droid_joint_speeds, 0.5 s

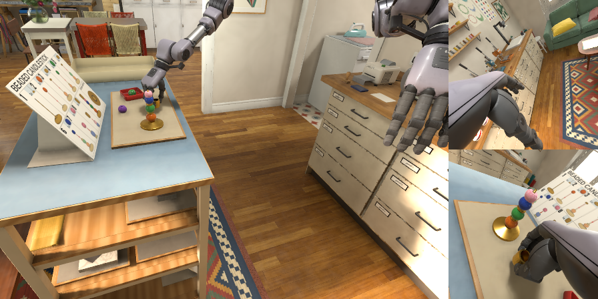R joints -12 14 77 13 -28 3, 366 -388 64, -1 0 -100, 100 -9 -1, 22, tips 15 28 124, 22 66 126, 5 65 125, -11 40 61, -27 38 55. L joints 22 22 85 23 -70 -2, 592 425 333, 0 0 -100, -100 0 0, 96, tips 15 12 123, 26 -105 124, 5 -106 125, -16 -106 122, -40 -102 103. Torso joints 786. Base. Camera 1092 346 542, -72 -38 -58, -51 86 6

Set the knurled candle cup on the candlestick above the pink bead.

[0.26, 0.44, 0.29, 1.50, -1.07, -2.07, 0.92, 0.000, 0.000, 0.000, 0.000, 0.000, 0.000, 0.000, 0.000, 0.000, 0.000, 0.002, -0.006, 0.000, 0.003, -0.007, 0.00, 0.00, 0.00, 0.00, 0.00, 0.00, 0.00, 0.000, 0.000, 0.000, 0.000, 0.000, 0.000, 0.000, 0.000, 0.000, 0.000, 0.000, 0.000, 0.000, 0.000, 0.000, 0.000, 0.000, 0.000, 0.000]
